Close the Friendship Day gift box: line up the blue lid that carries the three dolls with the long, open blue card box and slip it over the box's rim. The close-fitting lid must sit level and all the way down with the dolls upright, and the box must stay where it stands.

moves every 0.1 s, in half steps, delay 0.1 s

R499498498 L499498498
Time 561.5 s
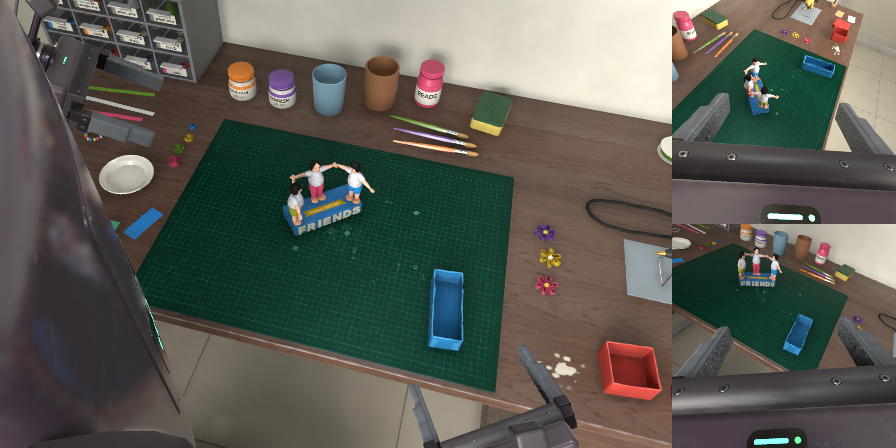C552 R536646313484536592593473526110e536575188 L441629394588548507512493401110e390522392

R499504498 L499504498
R500518497e501520502 L500518497e500520500
R497536497e500538500 L500534497e500536500
R499546498e498546501 L499544498e500546500
R499546498e501546504 L499546498e498548501
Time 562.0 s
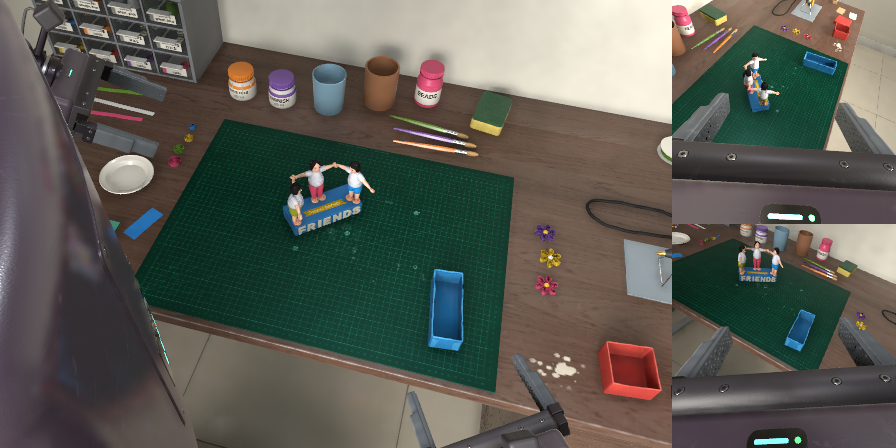C552 R536652313484536592593473526110e536580188 L442635394588548507512493401110e390527392

R500544497e501544502 L497544497e498546501
R500534497e502538499 L497534497e502536499
R497518497e500526497 L500518497e503520497
L500504497
hold
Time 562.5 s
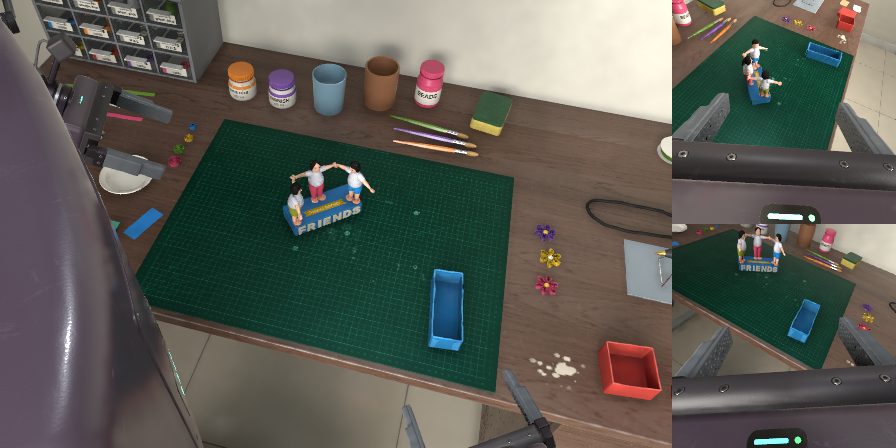C552 R536661313484536592593473526110e536590188 L442644394588548507512493401110e390537392

hold
hold
R500500497 L502502499500500500476
R507496487 L514518504501496502500
R517492471 L529536510502494506500
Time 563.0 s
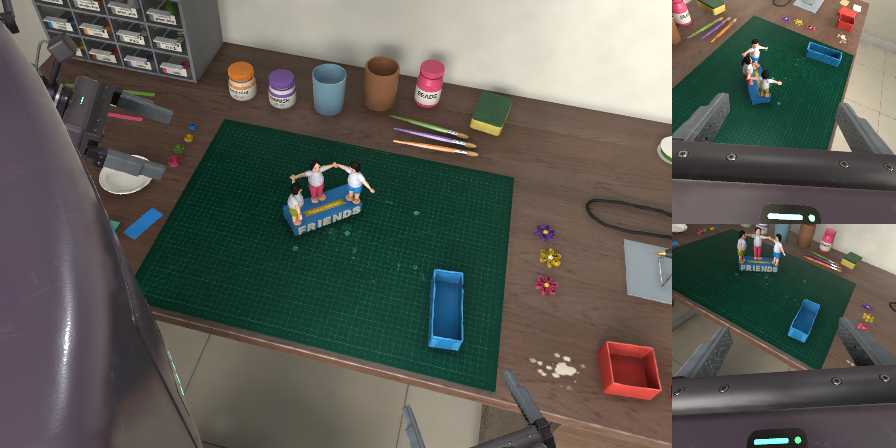C552 R536661313484536592593473526110e536590188 L442645394587548507512493401110e390537392

R530486451 L545556518502490509500
R538480436 L557572523502486512500
R544478424 L561578525503486513500
R546476420 L560578526503486513500
R545478422 L557574523503486513500
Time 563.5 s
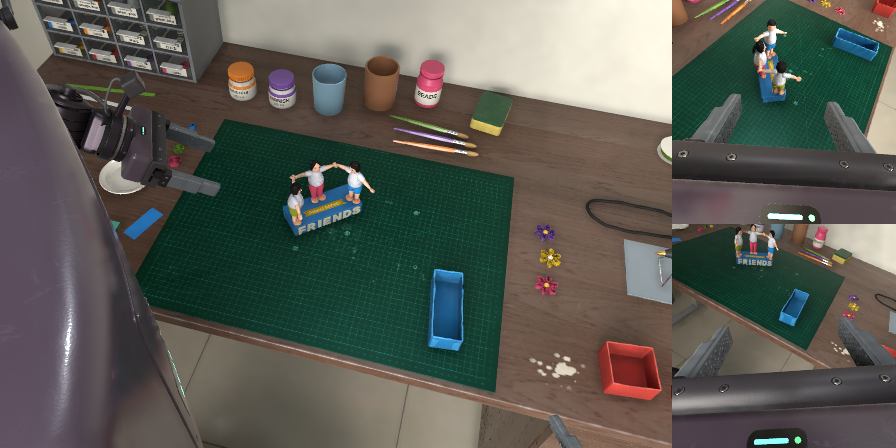C552 R546656296485536592593473526110e533580180 L457663400581555518523496403086e388550395

R542480431 L553568521502486512500
R530484448 L539552517502490509500
R519490467 L523532510501494507500
R509496482 L508514504
R502498493
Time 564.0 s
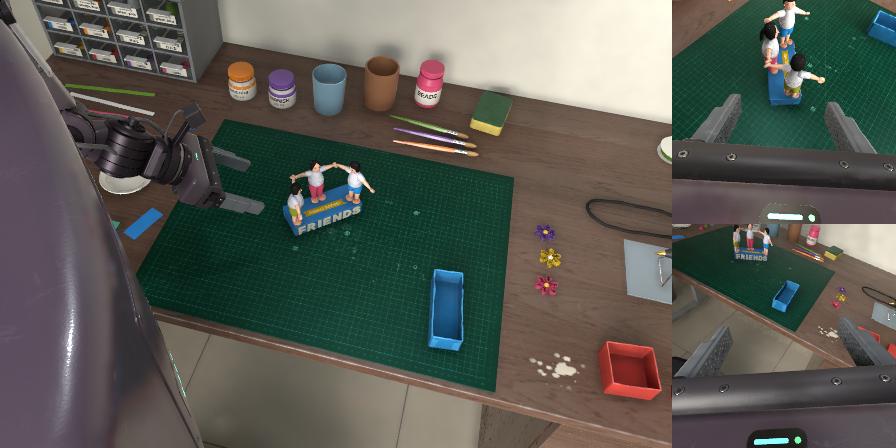C552 R555652282484536592593473526110e529571175 L468678405575562525532500405086e389565396

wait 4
L499498498
hold
hold
L509518498500494500500
L520540499500488503500
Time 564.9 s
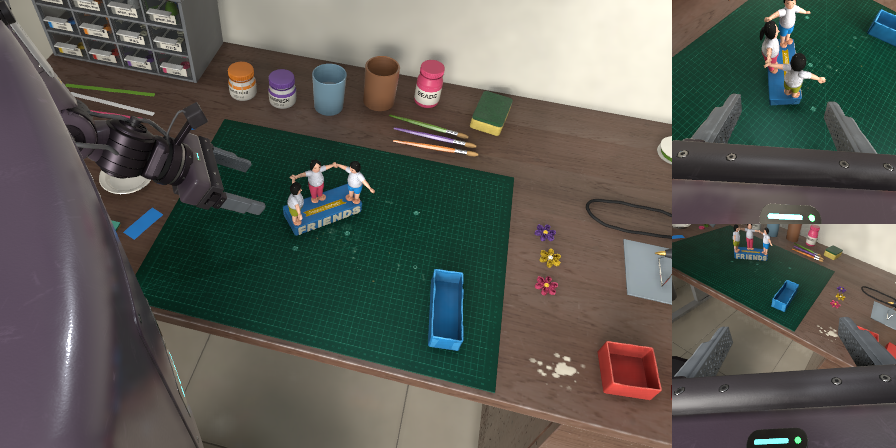C552 R555652282484536592593473526110e529570175 L468678405574562526533500406086e389566396

L535558502498482507500
L543568506498480507500
L548566512498488504500
L550556521
R496498498 L543542522
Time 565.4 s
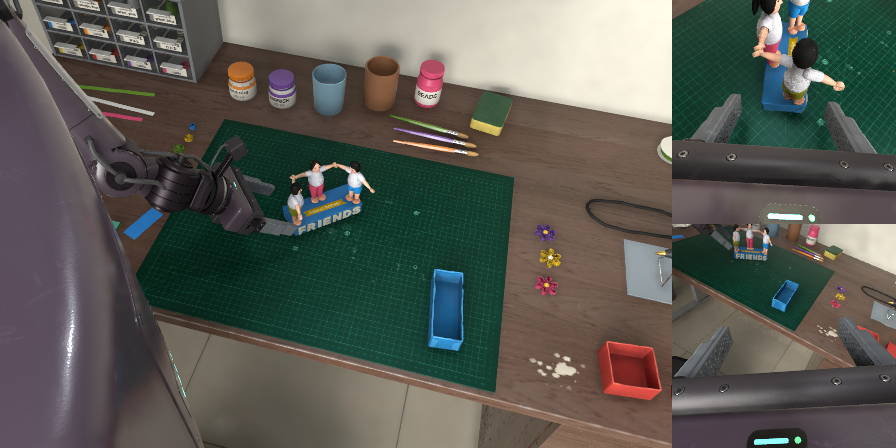C552 R555652282484536592593473526110e529571175 L480695407568565534545500411086e394584395

L534532517
L526524513
L518518509
L509508505
hold
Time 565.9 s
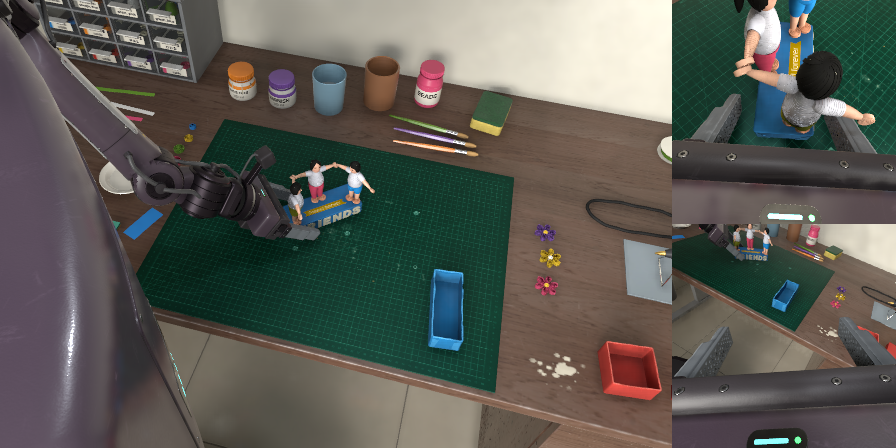C552 R555652282484536592593473526110e529570174 L488703411568565534545500411086e399594394

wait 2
L499500498500500500460
L499500498500500500460
L499498498500500500460
L497498500500500500460
L497498500500500500460
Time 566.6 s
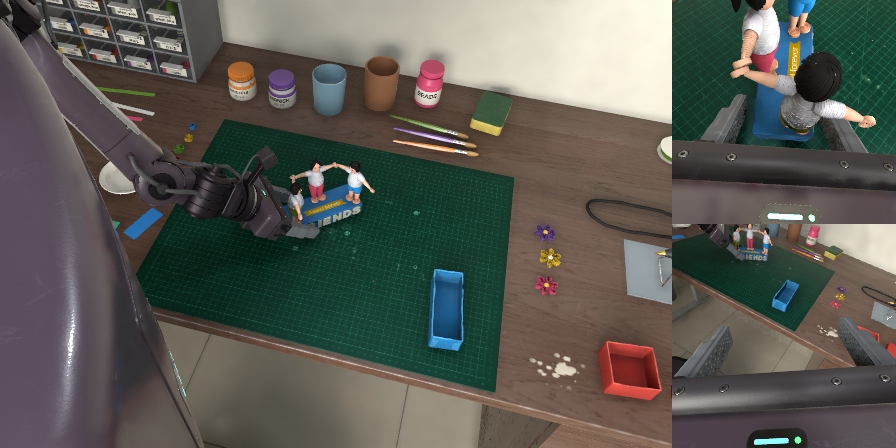C552 R555652282484536592593473526110e529570174 L488703411567565534545500411067e400595394

L497498500500500500460
L499498498500500500490
L500500500500500500490
L500486500500500500490
L499462498
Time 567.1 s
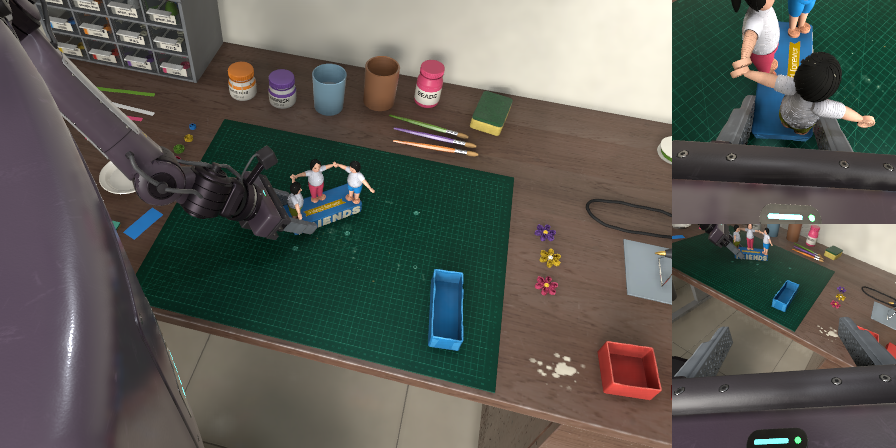C552 R555652282484536592593473526110e529570174 L488703411567566534545500411056e400595394

L500450500
L499454498
L499468498
L499486498
L500496500
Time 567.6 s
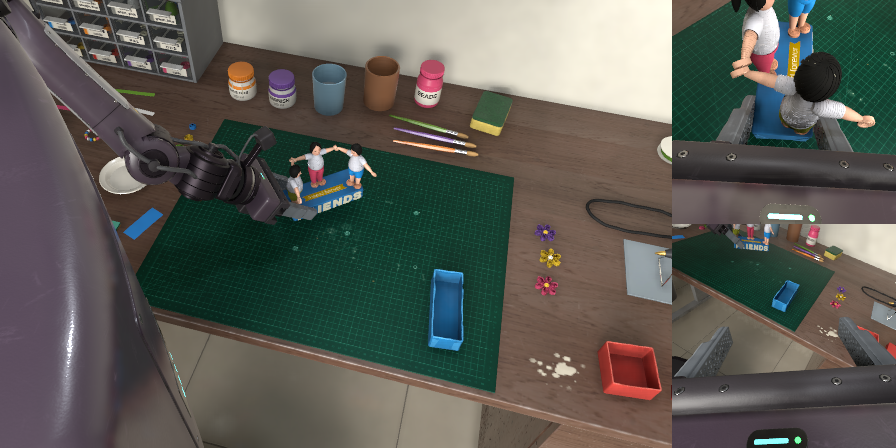C552 R555652281484536592593473526110e529570174 L488693411567566534545500411056e396587396

hold
hold
Le509498505
hold
Le516494510
Le520490512
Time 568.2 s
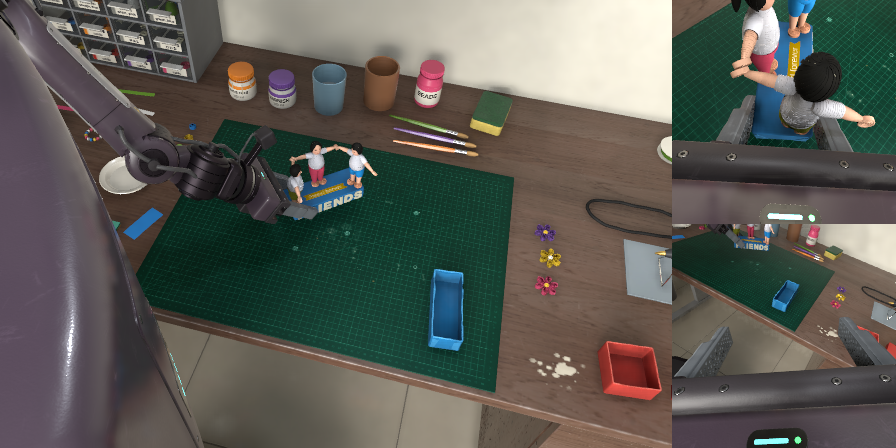C552 R555652282484536592593473526110e529570174 L489693411567566534545500411056e397586397

Le519492511
Le518494509
Le518494509
Le518492509
Le520492509
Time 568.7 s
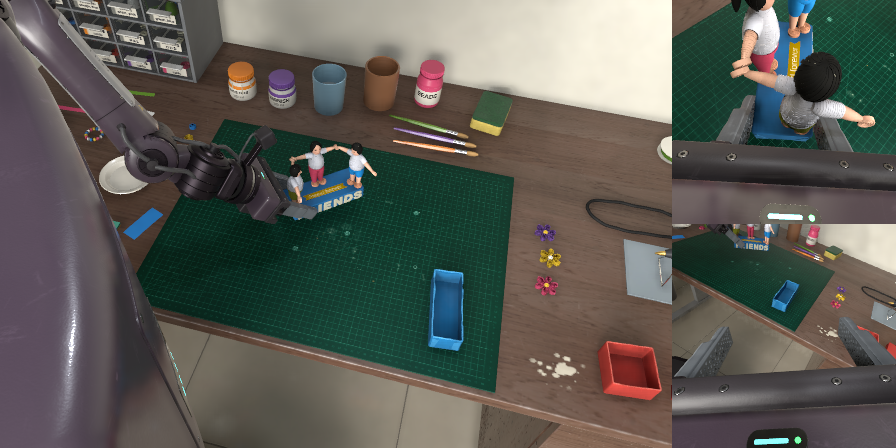C552 R555652282484536592593473526110e529570174 L488693411567566534545500411056e402583400

Le520492509
Le523494510
L502498493500498500500e526494510
L511496478502490499500e526502507
L520496461500480500500e532522502
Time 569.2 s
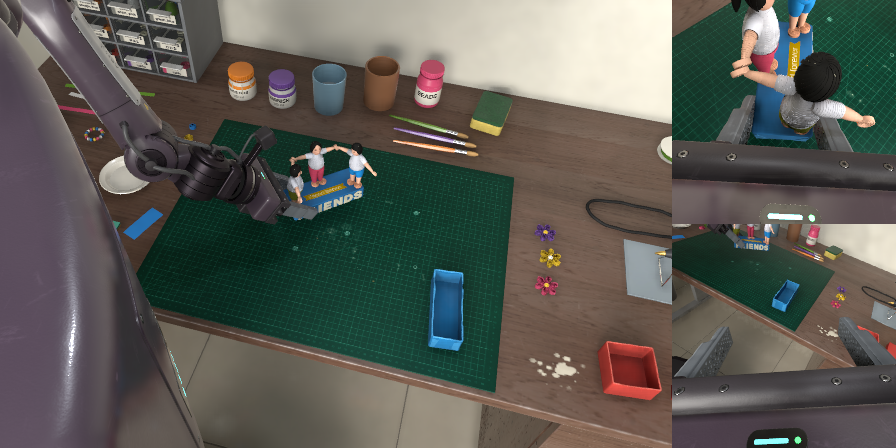C552 R555652282484536592593473526110e528570174 L489693411567566534546500411056e408581402

L531496439500472500500e541532500
L539494427502468499500
L543494422502464499500
L543494422500462500500
L540494422500462500500
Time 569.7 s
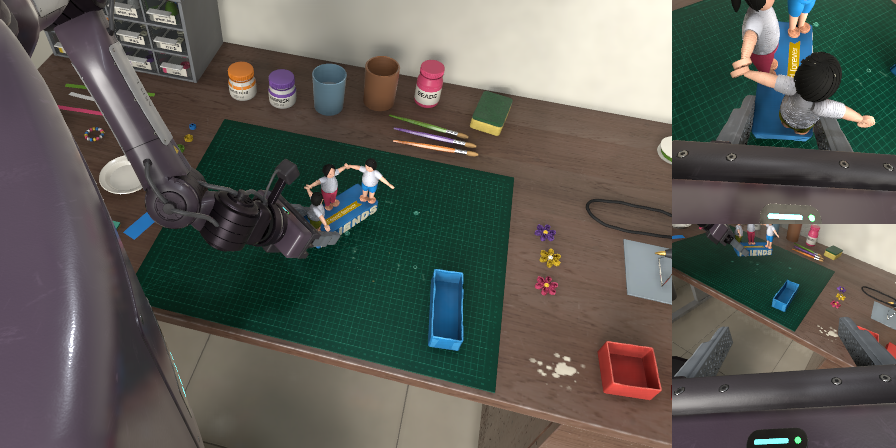C552 R555652281484536592593473526110e528570174 L498692394556565551567500426056e421591401

L539494420500464500500
L539494420500464500500
L539494420501462502500
L540494419501462502500
L540494422500464500500
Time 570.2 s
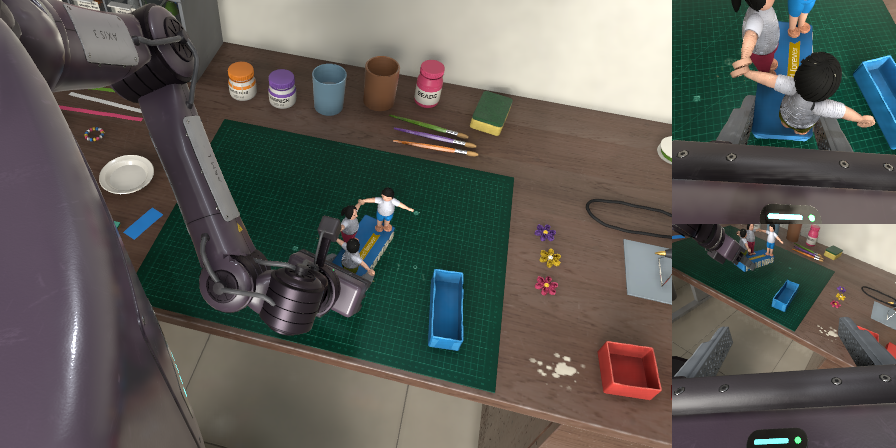C552 R555652281484536592593473526110e528570174 L509690372534566567589500455056e445607389

L534494427500466500500
L528494436500470500500
L521494452500478500500
L512496470500488500500
L504498489
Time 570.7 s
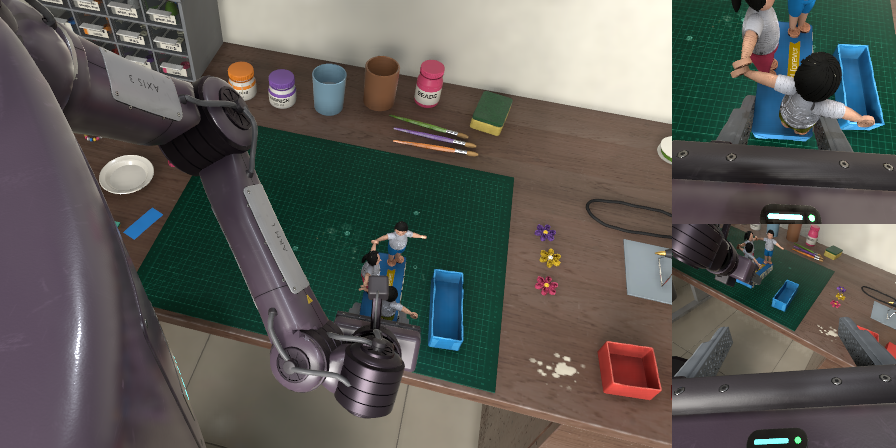C552 R555652281484536592593473526110e528570174 L518689353512565575599501483056e462616371

hold
hold
hold
hold
L521504504502498496500
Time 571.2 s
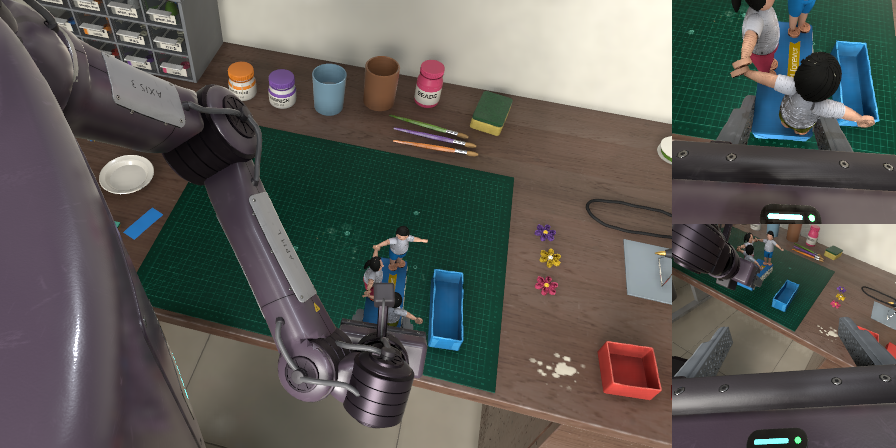C552 R555652281484536592593473526110e528570174 L519689352511565575599501485056e462617369

L546510506502498490500
L565514507503500488500
L576514511503500485500
L570514511503500485500
L559512509503500488500
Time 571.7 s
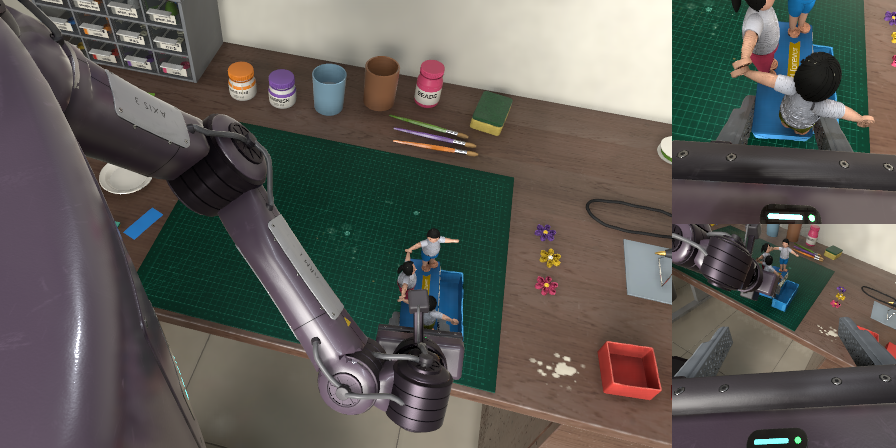C552 R555652281484536592593473526110e528570174 L535693354516562577599491486056e465620361

L542510505
L527508504
L513506510500502497500
L504502515
L500500513494500499500
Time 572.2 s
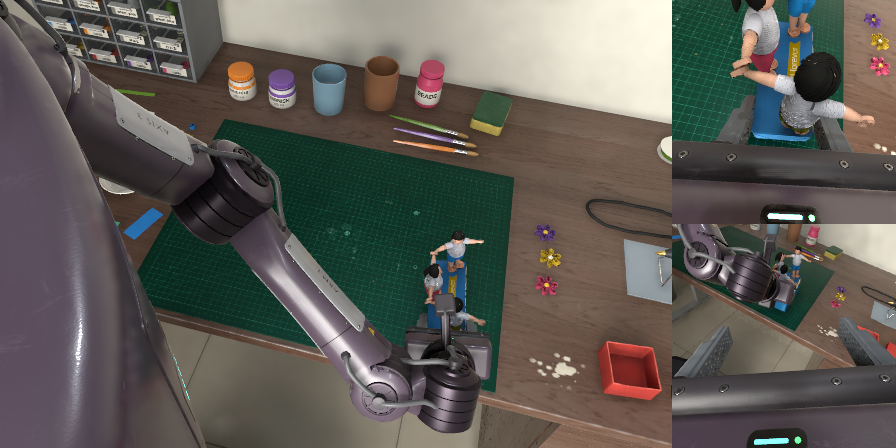C552 R555652281484536592593473526110e528570174 L544696356519560577598487486056e467622353

L501500504488500502500
L506500501
L509500498498500501500
L505500496501500507500
L500502497501500514500
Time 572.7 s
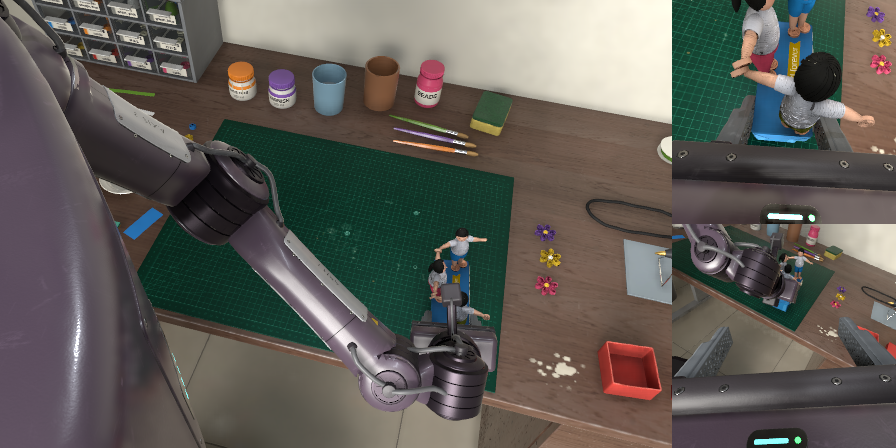C552 R555652281484536592593473526110e528570174 L546696356518565574598488487056e466623353

L499508498501500517500
L497512500501500514500
L493514498501500507500
L492514499
L494512499500500500500
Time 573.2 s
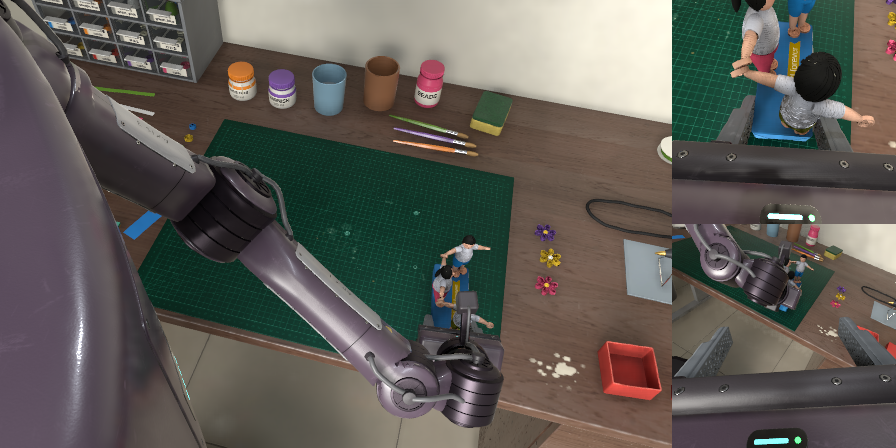C552 R555652281484536592593473526110e528570174 L546699356510565575599500487056e468623348

L497508500
L497504500
hold
hold
L497502500500500500528
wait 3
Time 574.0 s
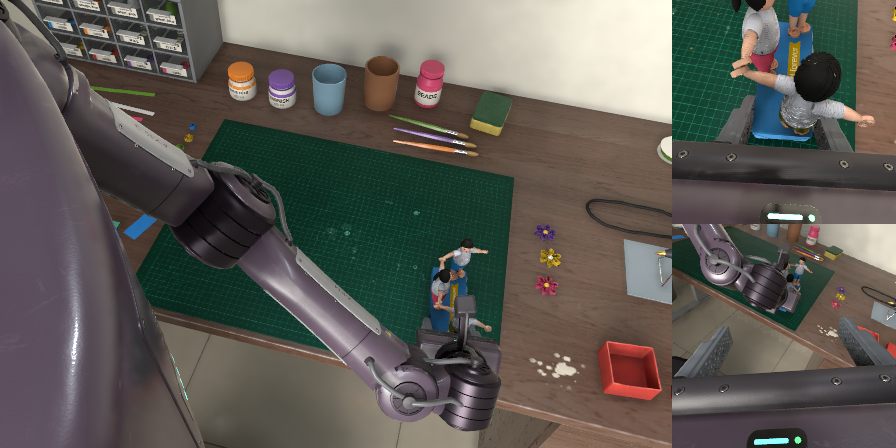C552 R555652281484536592593473526110e528570174 L545701356510565575599500487056e469623346

hold
hold
hold
hold
L495490491
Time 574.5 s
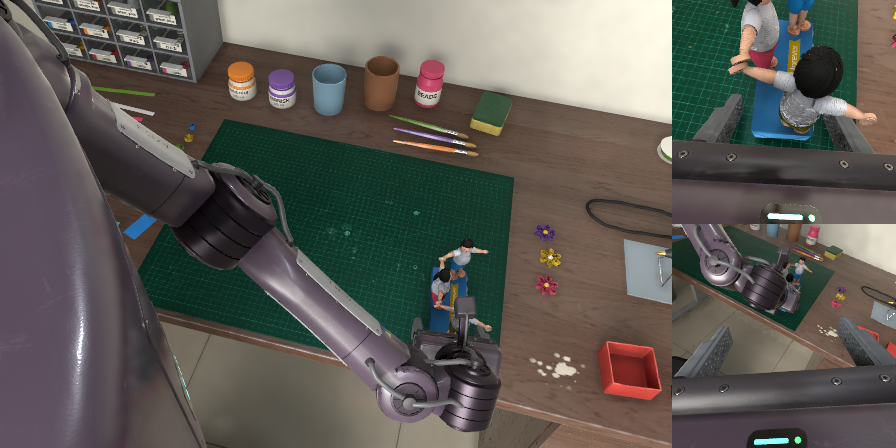C552 R555652281484536592593473526110e528570174 L546701356510565575599500487084e468624346

L494474474
L493460457
L492450445
L488442438503500500500
L489434435506500501500
